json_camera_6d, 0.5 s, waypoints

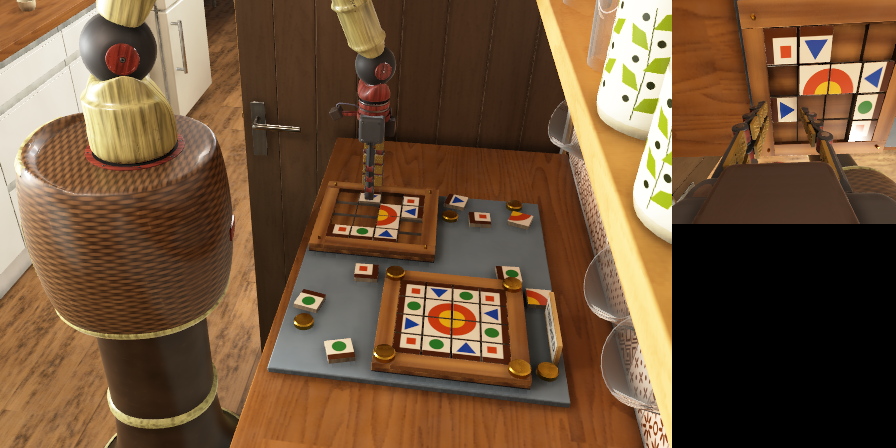R 78 -90 1536, 0 83 55, -16 55 -82, 52. Base. Camera 843, 0 -83 -55
{"arm": {"position": [0.078, -0.090, 1.536], "rotation": [0.988, 0.089, -0.127, -0.155, 0.545, -0.824], "gripper": 0.052}, "base": [0.000, 0.000, 0.000]}

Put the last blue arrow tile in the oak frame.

{"arm": {"position": [0.266, -0.094, 1.540], "rotation": [0.931, 0.211, -0.298, -0.365, 0.515, -0.776], "gripper": 0.052}, "base": [0.000, 0.000, 0.000]}
